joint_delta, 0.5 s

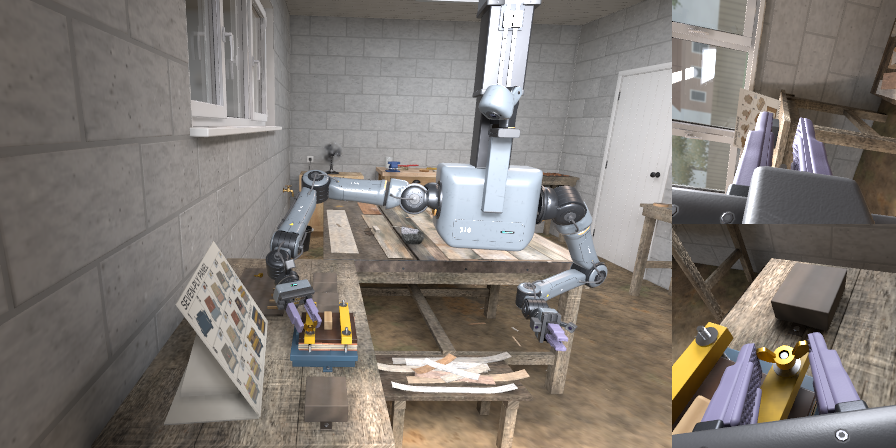R joints 8 98 -39 92 0 37 -104, 513 -517 111, 68 56 -47, 63 -78 0, 40. L joints -29 35 -54 127 61 8 -87, 327 171 19, 100 -1 -1, -1 -1 -100, 20. Torso joints 319. Base. Camera 1419 -340 597, -96 -12 -24, -13 99 3

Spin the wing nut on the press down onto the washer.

R492503530506446487485512 B500500500
